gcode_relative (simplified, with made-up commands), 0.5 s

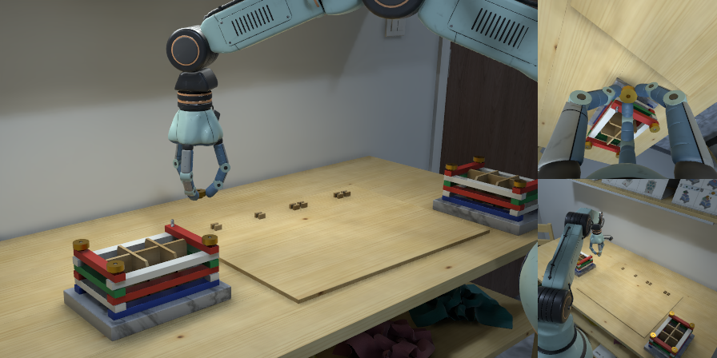R 563 351 145, 0 -1 -100, -100 -5 0, 21, tips 0 -18 146, 18 11 146, -14 8 145. Base. Camera -397 1043 514, 71 -64 -28, -67 -75 1

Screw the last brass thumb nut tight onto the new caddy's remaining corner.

G91 G1 X-19.2 Y65.3 Z-10.7 A-0.1 B0.3 C14.3 S6.1
M100 (thumb) 0.0 0.9 -0.8
